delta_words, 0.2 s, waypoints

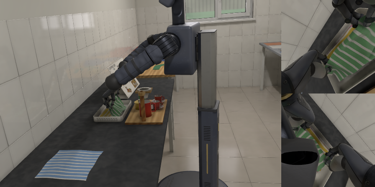R -222 600 1859, 17 99 2, -98 17 -12, 0, tips 21 47 121, 26 58 126, 8 50 123, -10 43 56, -22 42 51. L -252 623 1683, 10 96 -26, 95 -17 -26, 0, tips 17 -45 122, 23 -58 126, 9 -55 125, -10 -43 56, -22 -41 51. Base. Camera 706, -3 31 95, 100 8 0

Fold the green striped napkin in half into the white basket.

R left 14 down 11 away 3 tipaway 1 tipright 3t498523488i494481492m497491494r500500500l501499500 L left 14 down 11 away 3 tipright 3 open 1t502476487i497518493m495514493r500500500l501501500
